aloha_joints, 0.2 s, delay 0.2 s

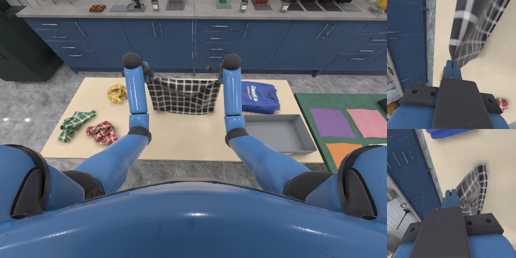R joints -6 36 92 -4 -96 96, 712 -160 310, 53 -1 -85, -85 2 -53, 2. L joints 5 36 90 3 -94 -95, 720 257 310, 54 -1 -84, -84 2 -54, 3. Torso joints 743. Base. Head 0 62. Camera 95 0 850, 47 0 -88, 0 -100 0
[0.084, 0.636, 1.579, 0.056, -1.649, -1.653, 0.03, -0.111, 0.622, 1.605, -0.067, -1.668, 1.674, 0.02, 0.743, 0.000, 0.000, 0.000, 0.002, 1.083]

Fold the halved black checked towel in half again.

[0.087, 0.672, 1.589, 0.062, -1.639, -1.653, 0.04, -0.105, 0.654, 1.620, -0.069, -1.653, 1.666, 0.04, 0.743, 0.000, 0.000, 0.000, 0.002, 1.083]
